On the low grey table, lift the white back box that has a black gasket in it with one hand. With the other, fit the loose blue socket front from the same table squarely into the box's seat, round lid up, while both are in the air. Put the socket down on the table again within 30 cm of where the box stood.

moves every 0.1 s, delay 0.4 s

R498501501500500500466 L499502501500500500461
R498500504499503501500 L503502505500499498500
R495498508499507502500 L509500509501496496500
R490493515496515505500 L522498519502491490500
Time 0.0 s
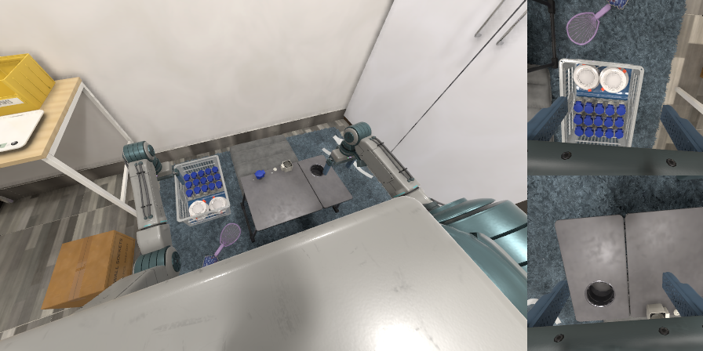C557 R586665364500600499405500469110e622624285 L401664345500600500405500469110e426641266

R483489523494524509500 L537494530503486484500
R478484530492531512500 L550490541503481478500
R475481535490535514500 L560486547501477474500
R473479537488537515500 L565483549499475471500
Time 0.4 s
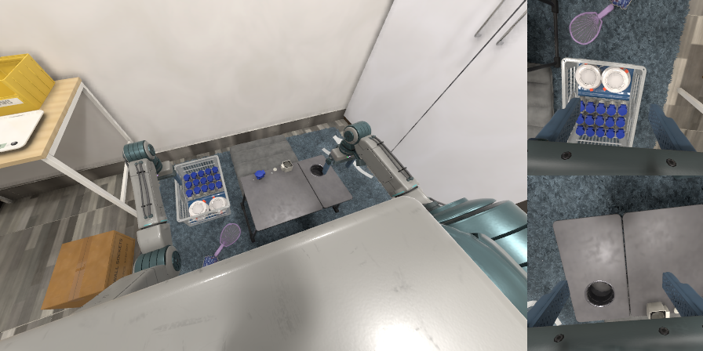C557 R585664366498600498403497475093e620624287 L403664347503600501406503466071e426641268

R473478538486537516500 L568479548496474470500
R472478539485537516500 L569476547494475469500
R472477539483536517500 L569473546491475468500
R471477540482535517500 L569471545488476468500
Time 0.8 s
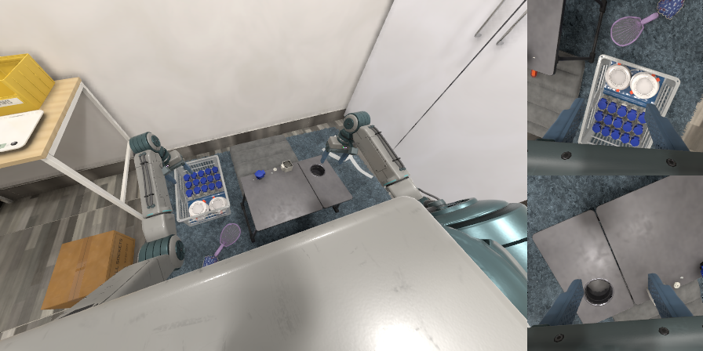C557 R578658375482598492402483509076e614625297 L420660359526596506419525447071e430636276

R471476540481533518500 L568469543485476468500
R470475541479532518500 L567466541482477468500
R471475542477531518500 L566465539479478468500
R470474542475530518500 L564463538477480469500
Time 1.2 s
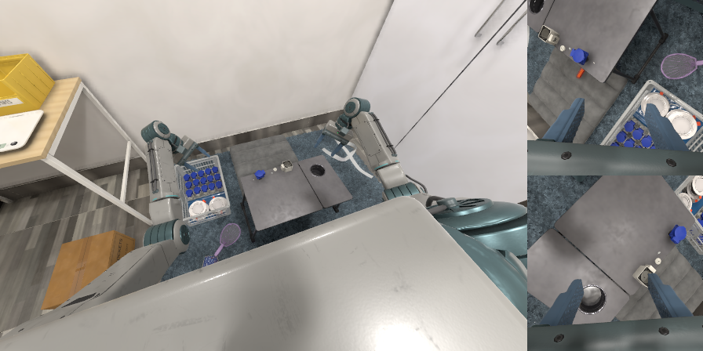C557 R570651386461591487417472548076e606623309 L441652373554584509447542426071e433629285

R470473543474528519500 L562463536475482470500
R470473543473526519500 L559463534474484471500
R471473543472524519500 L555464532473486472500
R474476539474520517500 L546469527476488476500
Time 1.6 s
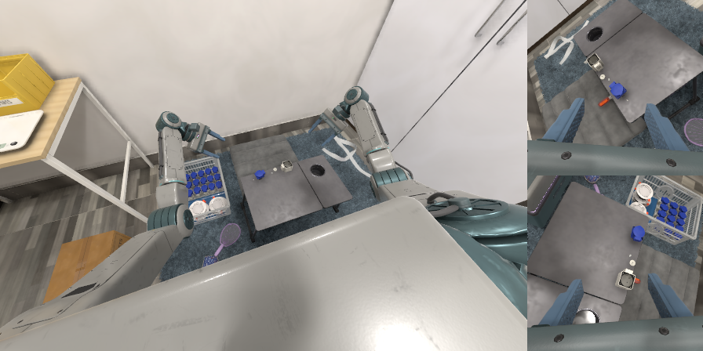C557 R562644399440578484444473578076e598618321 L462641384576565508479536409071e437621294

R479481532479515514500 L535476521480492482500
R486487523486509509500 L522485514487495489500
R492494514492505505500
L505498505497499497500
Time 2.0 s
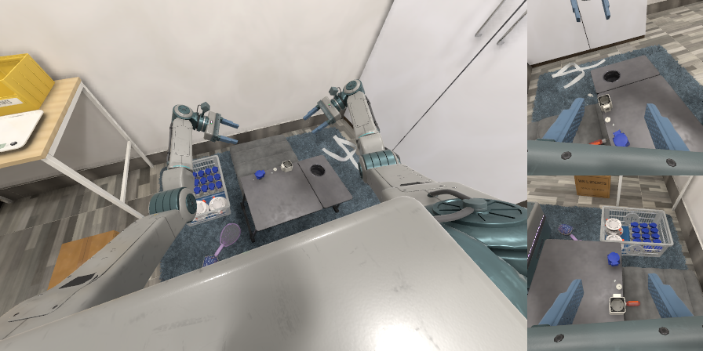C556 R547635411422559480468490594076e585610335 L474630391590543509504512401071e437612299

R499501504
hold
hold
hold
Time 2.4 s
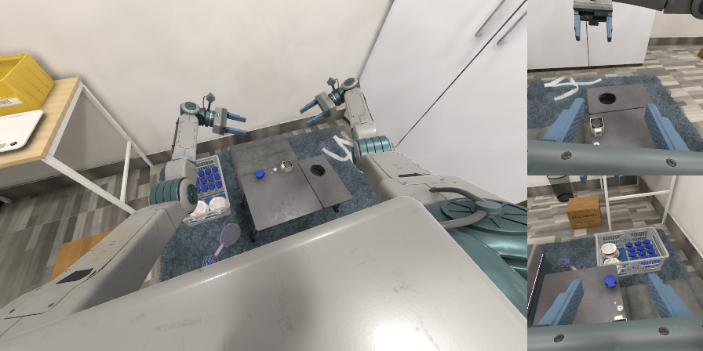C556 R544632416416550480476500597076e580605340 L479626394593535509509500400071e439608302

L499503502
R500506503e508510494 L499507502e505513494
R500511503e508514494 L499511502e505518494
R500517503e508521494 L499517502e505524494
R500522503e508526493 L499522503e505529494
R500527502e508531493 L499528503e505534494
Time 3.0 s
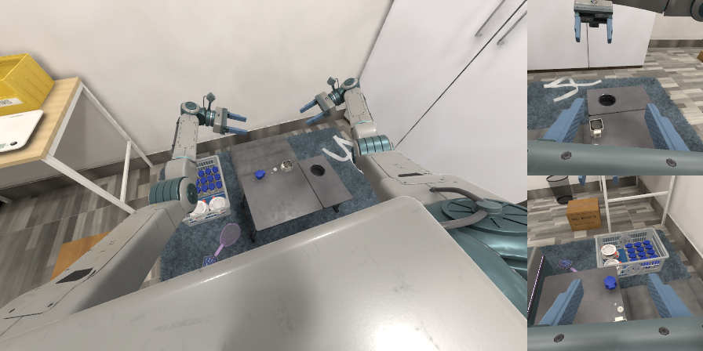C557 R550631416415550482479500598076e584605339 L485625396594534506506500400071e442608305

R500532502e508535493 L499533503e505537494
R500537502e507537494 L499537502e505539494
R499539502e506537494 L499539502e505540494
R499538503e506536494 L499538502e505539494
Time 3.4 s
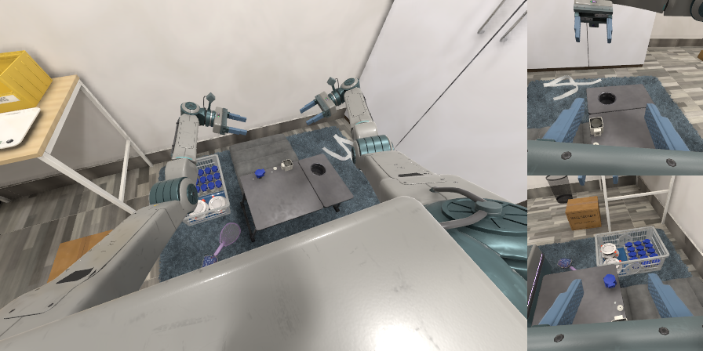C556 R546633419415550482479500598076e581608341 L481627398594534506507500400071e438611307

R499535503e506536494 L499536502e505538494
R500533503e507535494 L499533502e505538495
R500532502e507535494 L499533502e505538495
R500531502e507535494 L499531502e505538495
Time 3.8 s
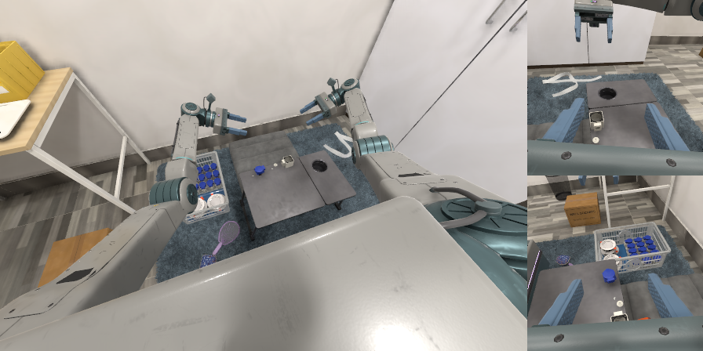C556 R541637418415550480477500597076e577610341 L476631396594534508509500400071e435613304

R500532502e507535494 L499532502e505538495
R500533502e507535494 L499533502e505538495
R500532502e507535495 L500533502e505537495
R500531502e507534495 L500532502e505537495
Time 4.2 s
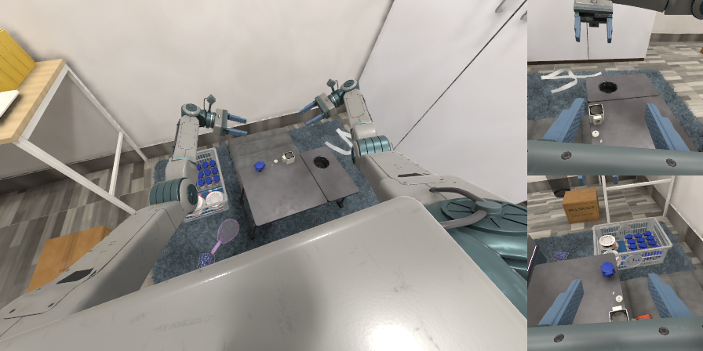C556 R546634418415550481478500598076e581607341 L481628397594534507508500400071e439610305

R500532502e506534495 L500532502e505536495
R500531502e506534495 L499531502e505536495
R500531502e506534495 L499531502e504536496
R500531502e506534495 L499532502e504536496
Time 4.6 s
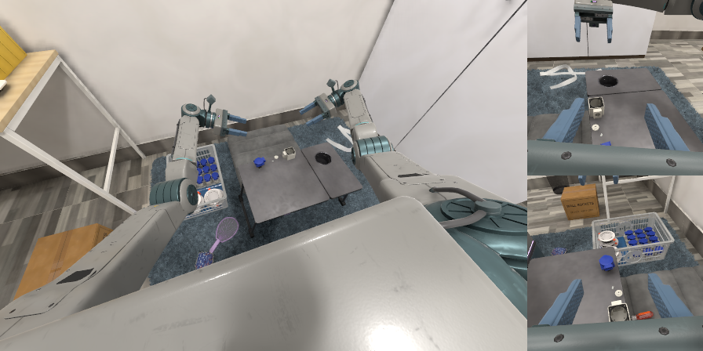C556 R547638417416550480477500597076e584612340 L483632395594534508509500400071e442615303

R500530502e506534495 L499531502e504536496
R500531502e506534495 L499531502e504536496
R500532502e506534496 L499531502e504536496
R500532502e506534496 L500532502e504536496
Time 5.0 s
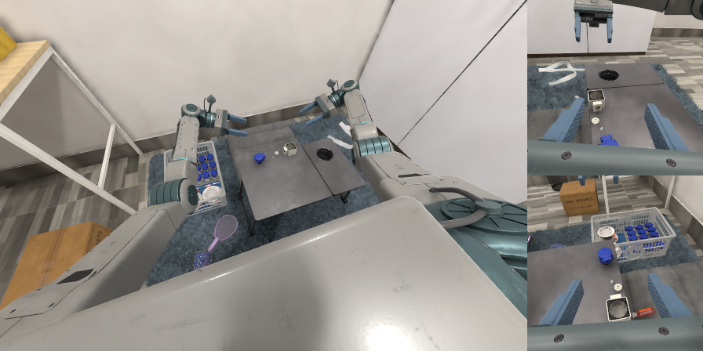C555 R547632421415550481478500598076e583606344 L482626400594534508508500400071e440609308

R500533502e505534496 L500533502e504536496
R499533502e505534496 L500533502e504536496
R499532502e505534496 L499533502e504536496
R499532502e505534496 L499533502e504536496
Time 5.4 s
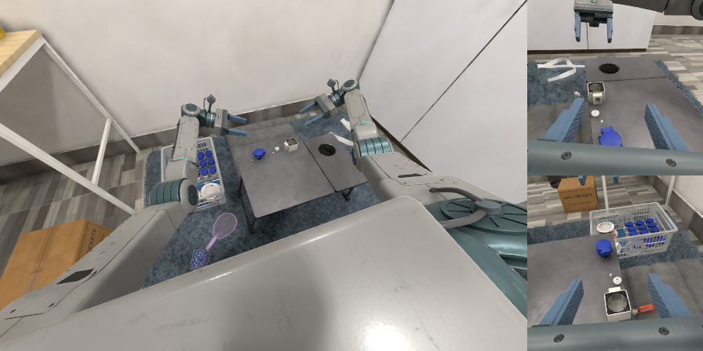C556 R545634418415550481478500597076e581608341 L480628397594534508508500400071e439611305

R500531502e506534496 L499532502e504536496
R500532502e506534496 L499532502e504537496
R500530502e506534496 L500530502e504537496
R500527502e506534496 L500527501e505537496
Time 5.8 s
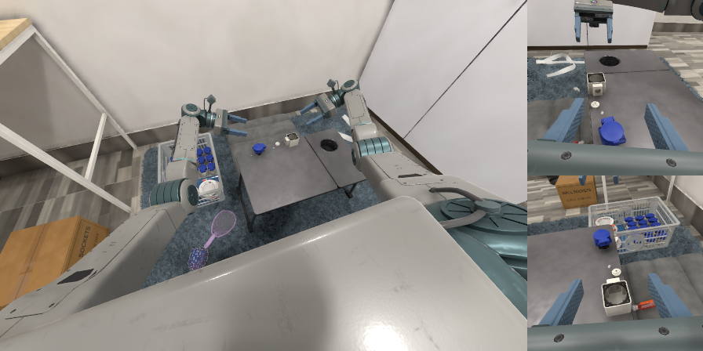C556 R543635416415550481478500597076e580609338 L479629394594534508508500400071e437612302

R500522502e506528496 L500522501e505531496
R500516502e506521496 L499517501e504524496
R500510501
R500506501
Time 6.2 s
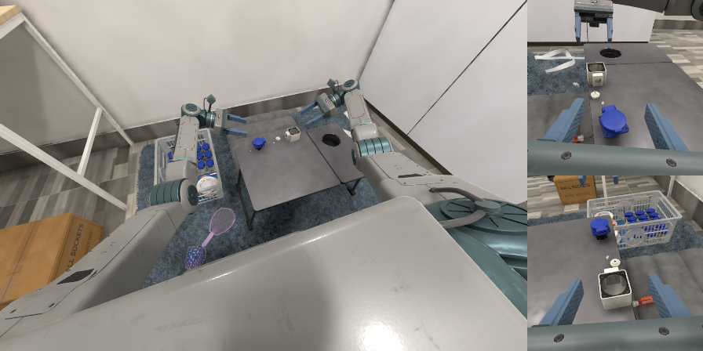C555 R545632421415550481477500597076e582606343 L481626399594534508508500400071e440610307

hold
hold
R495509500500498500500 L505508502
R489516498500495500500 L510514502
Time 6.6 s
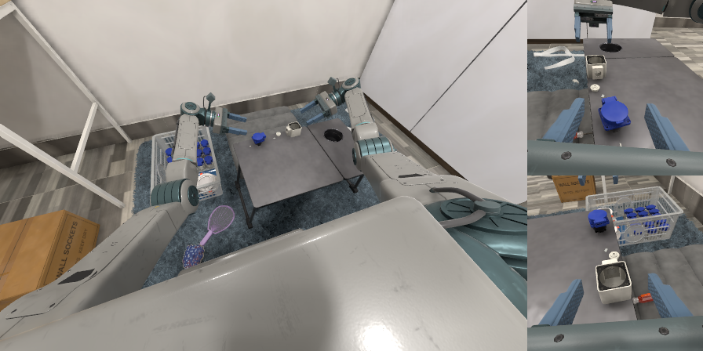C555 R546626421415550481478500598076e583601343 L482620399594534507508500400071e440604307

R481527495500491499500 L520524502500499500500
R475534493500488499500 L528532502
R471538492500490499500 L532535503
R472537492 L531534503
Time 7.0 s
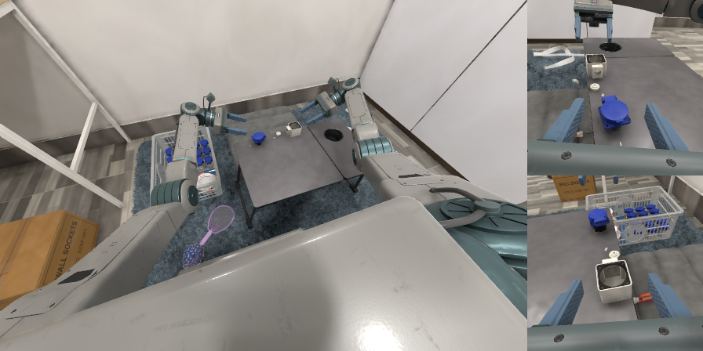C555 R546627420415550481477500597076e582601343 L482621399594534507508500400071e441604307

R478529495 L523526504
R486521497 L515518503
hold
R497506501 L503506502
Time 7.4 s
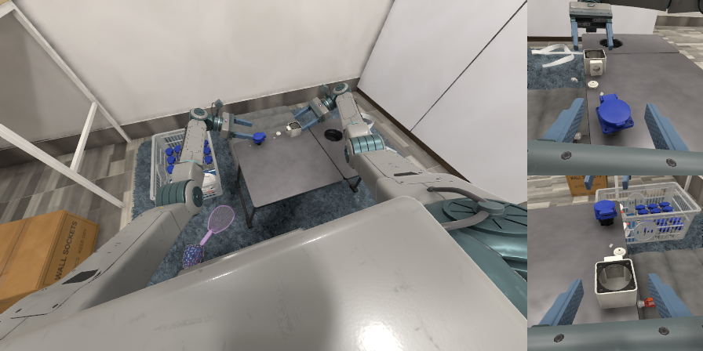C555 R539636418418550472467500595076e574600345 L490629400594534508508500400071e445604307

hold
hold
hold
hold
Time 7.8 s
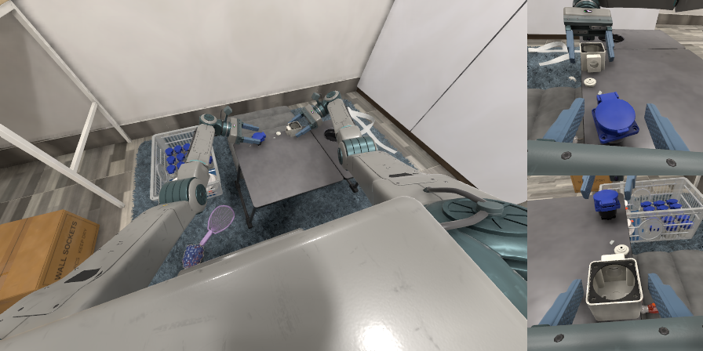C555 R534642416419550471466500594076e572602345 L495634400594534508509500400071e446603308

hold
R500503503 L500503503
R499504503 L499504503
L499504504
R499504503 L499504503
R500503503
hold
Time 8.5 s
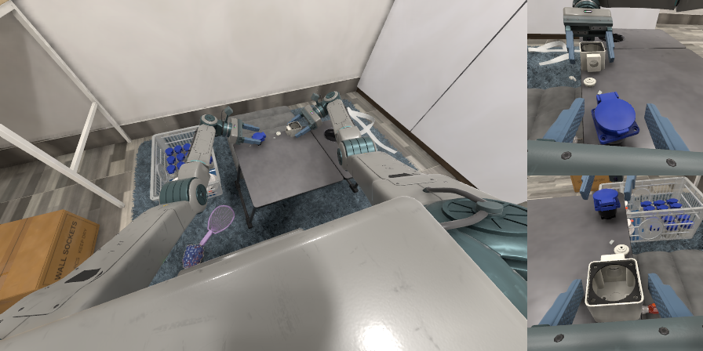C555 R534642416419550471466500594076e572602345 L495634400594534508509500400071e446602308

hold
R500501502500500500460 L500501502500500500460
R499500501500500500460 L501500501500500500460
R499500501500500500460 L501500501500501500460
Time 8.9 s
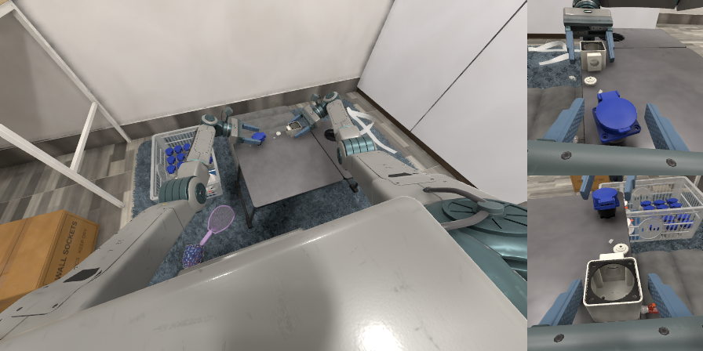C555 R534642417419550471466500594076e572602345 L495635400594534508509500400071e446602308

R499501501499500500460
R500501501499500500460
R500502502500500500490 L500503502500500499460
R500502502500500500490 L500503502500500499490
R500502502500500500490 L500503502500500499490
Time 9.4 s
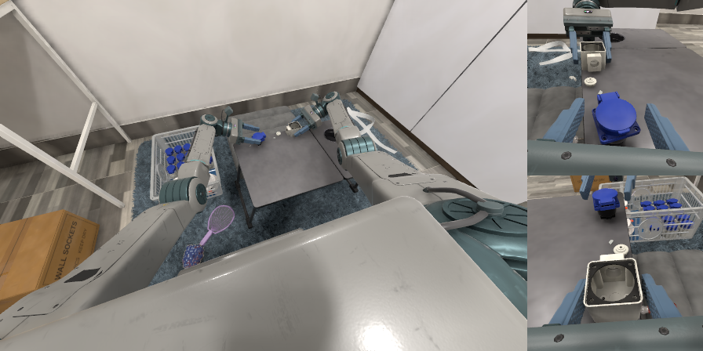C555 R534642416419550471466500594051e572602345 L496634400593535508508500400063e446602308

L500503502500500500490
hold
hold
hold
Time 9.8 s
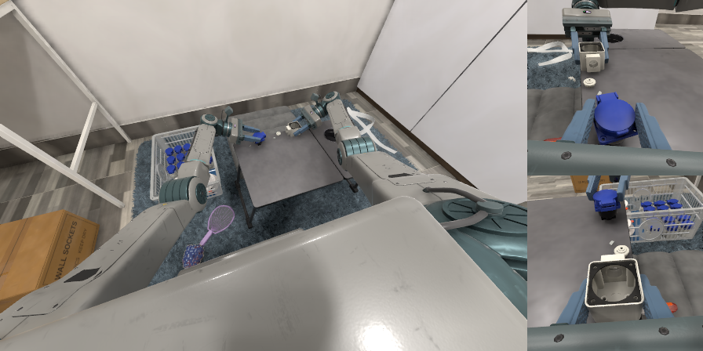C555 R534642416419550471466500594051e572602345 L496634400594534508508500400046e446602308

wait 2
R498496502 L500497502
R493488500 L499490502
R481477496 L498476501
R467468492 L496462501500501500500
R452464487 L491447501500502500500
R441463484 L486436500500503499500
R434465482 L479430500500504499500
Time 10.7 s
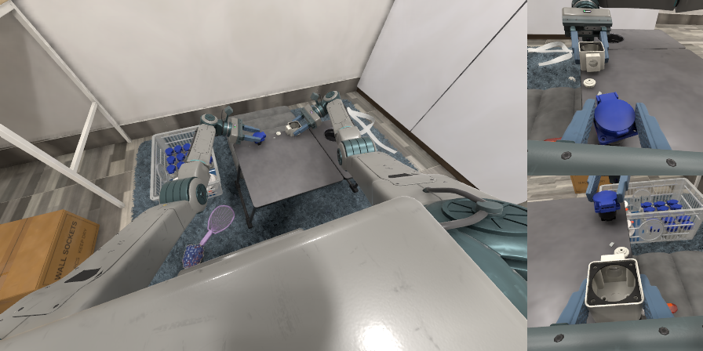C555 R533640416419550471466500594051e572604344 L496632400594534508508500400046e447603307

R430468481 L472429499499505499500
R428472480 L464431499499506500500
R427475480 L458437499500507500500
R425478480 L455455499500507500500
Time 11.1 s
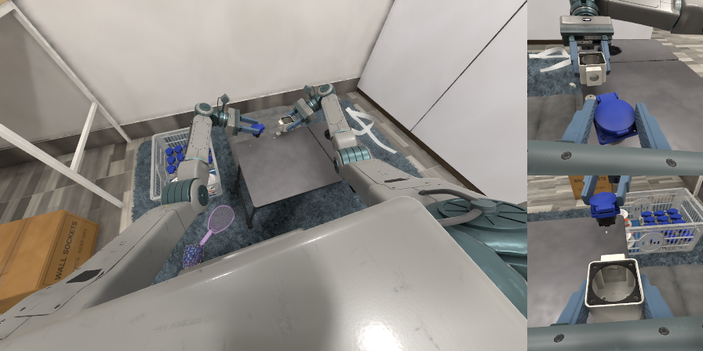C555 R519629412419551471466500594051e567610340 L493616400594534506506500400046e446602308

R425482480 L456475499500507500500
R427486480 L467495499
R432490482 L479507500
R445493485 L491510501
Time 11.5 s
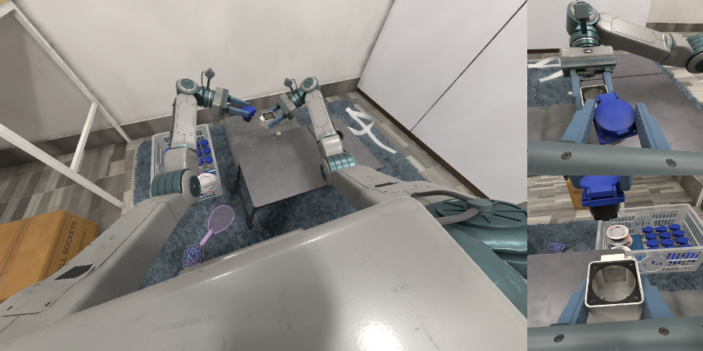C555 R497620406419550471466500594051e555615337 L483595399594534500501500400046e439594313

R459497489 L496508502500501500500
R476499494
hold
hold
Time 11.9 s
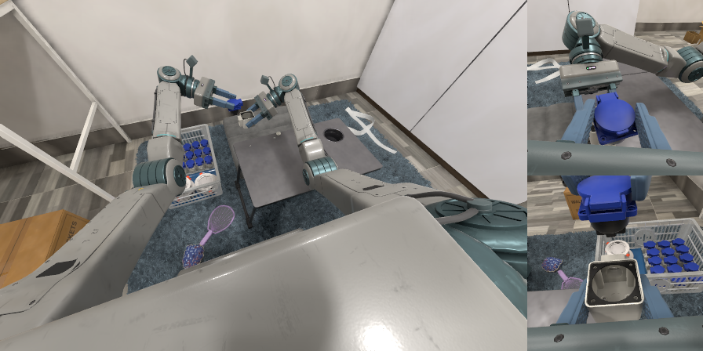C555 R476615400419550470466500594051e541616334 L473592399594534496495500400046e434591315

hold
hold
R499502501
hold
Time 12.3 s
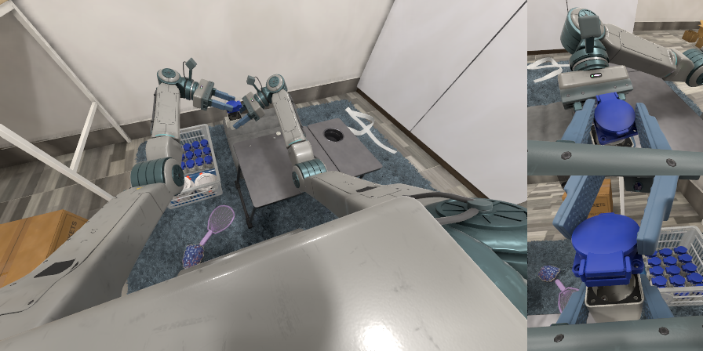C555 R468614398419550471466500594051e537616334 L472594399594535495495500400046e433590315

hold
L500503502500499500500
L500506503
L500509503500498500500
L500511503
L500511502
L500510502
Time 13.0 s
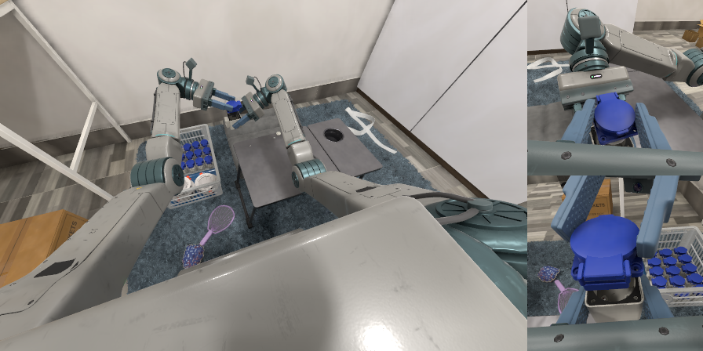C555 R468614398419550471466500594051e537616333 L473594399594535495495500400046e433591315

L500509502
L500508502
L499508501
L499507501
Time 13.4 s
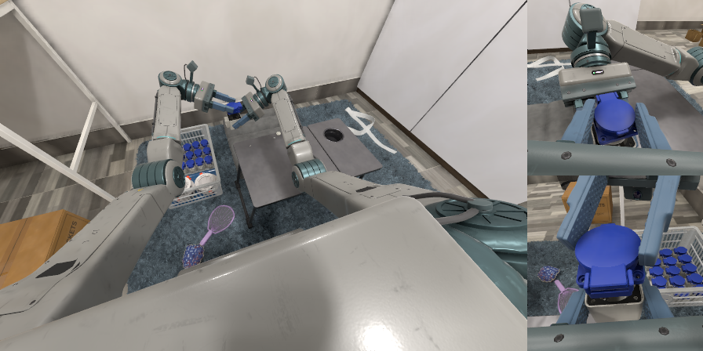C555 R468614398419550471466500594051e537616333 L473596399594535497497500400046e434592314

L499506501
hold
hold
hold
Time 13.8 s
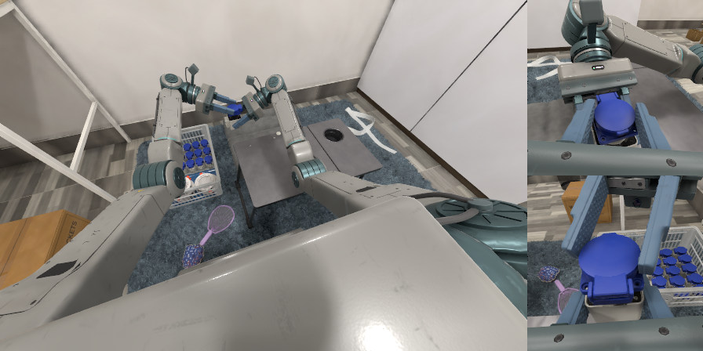C555 R468614398419550471466500594051e537616333 L473598399594535497497500400046e434592314

L500505502501501500500
L500508502502501500500
L499511502503501499500
L499511502503500499500
L499511502
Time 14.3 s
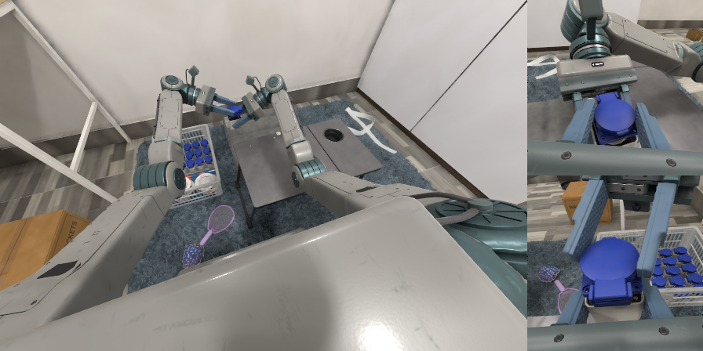C555 R468614398419550471466500594051e537616333 L473599399594535497497500400046e434593314

L500508502
L499506502
L499504501
L498504500
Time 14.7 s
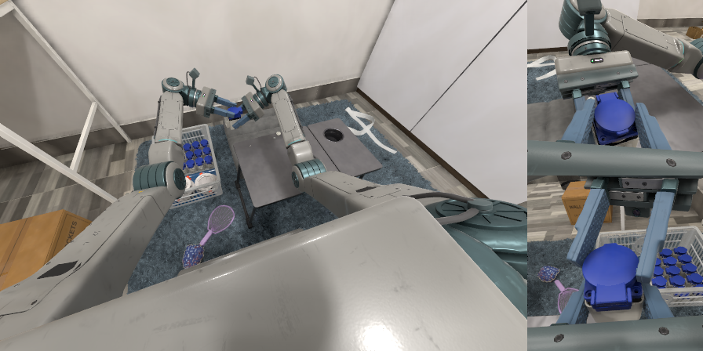C555 R468614398419550471466500594051e537616334 L473601399594534497496503400046e433593313

hold
L499504500
L499504500499500500500
L500505501
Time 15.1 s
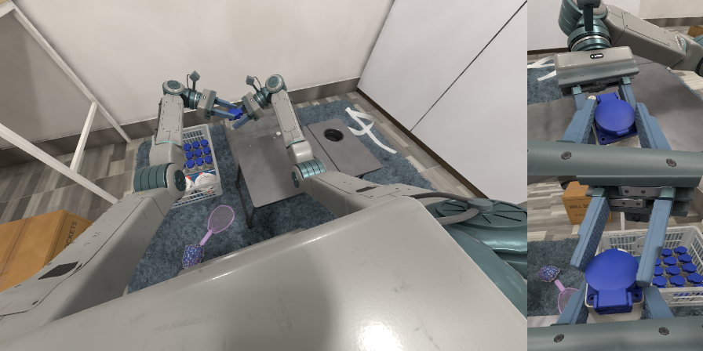C555 R468614398419550470466500594051e537616333 L473603399594534498496503400046e433594313

L500505502498500501500
L500505503497500501500
L500504503497500501500
hold
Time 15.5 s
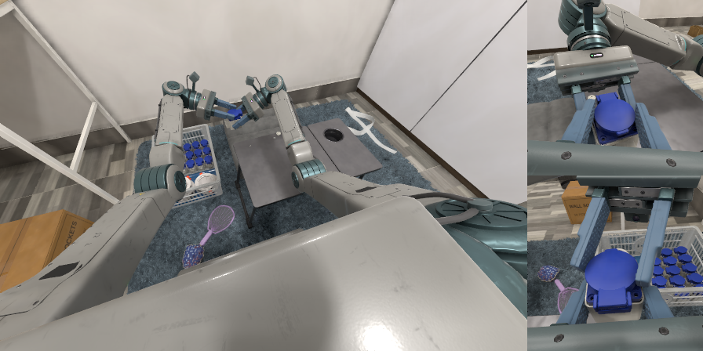C555 R467614398419550471466500594051e536616333 L472603399594534498496503400046e433595313

L500503503499500501500
hold
L500504502
L500504502
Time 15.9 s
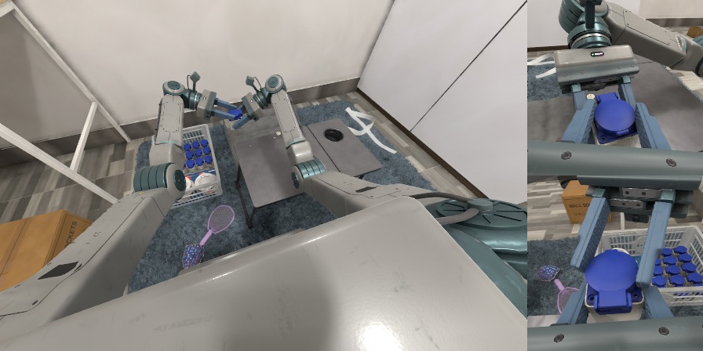C555 R468615398419550471466500594051e537616333 L473603399594535497496500400046e433593313

hold
L500504502500500501522
hold
hold
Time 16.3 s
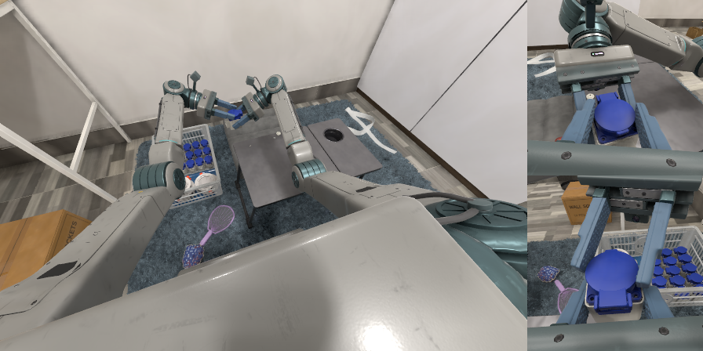C555 R468614398419550471466500594051e537616333 L473603399594535497496500400046e433593313

hold
hold
hold
L499501502
L496497502
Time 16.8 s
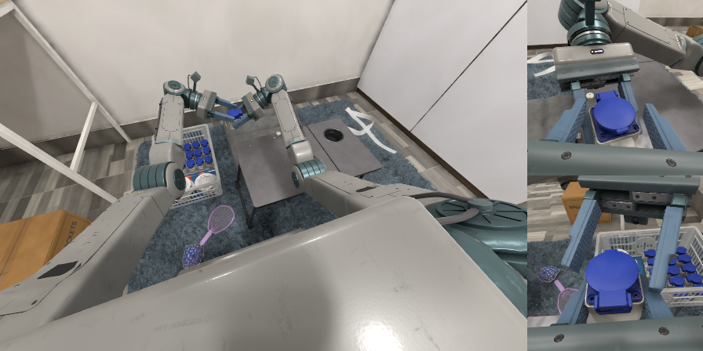C555 R468614398419550471466500594051e537616334 L473604399593536497496500400068e433593313

L490490502
L479480503
R501502501 L468472503
R506503501 L458469503
R515505502500501500500 L454470503
R529508503 L458477503
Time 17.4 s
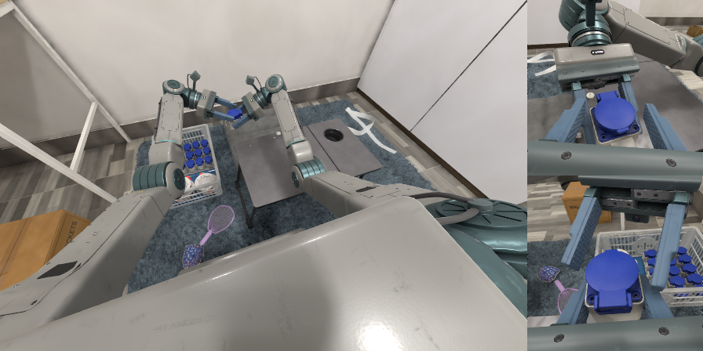C555 R468614398419550471466500594051e537616333 L471602399593536497496500400068e432592314

R544512504500502500500 L467485503
R554514505 L479493503
R560516505500502500500
R562517505500502500500
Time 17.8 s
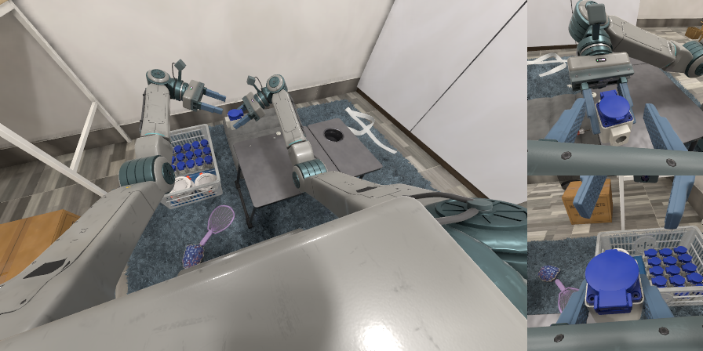C555 R470615398418550471466500594051e539617333 L460593400593536497496500400068e424586316

R563517505500503500500
R563518505500503500500
R563518506500504500500
R562520506500504500500
